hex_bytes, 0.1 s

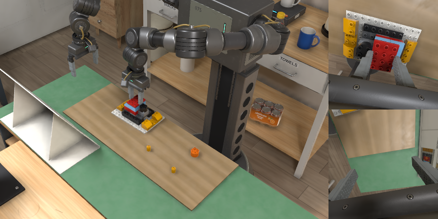R -300 981 1362, 0 100 0, -63 0 -77, 110. L -87 1072 1275, 0 100 0, -77 0 63, 41. Base. Camera 1172, 2 66 75, 100 -3 0

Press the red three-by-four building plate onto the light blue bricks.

800800800800800800002800800800800800800B83800800800
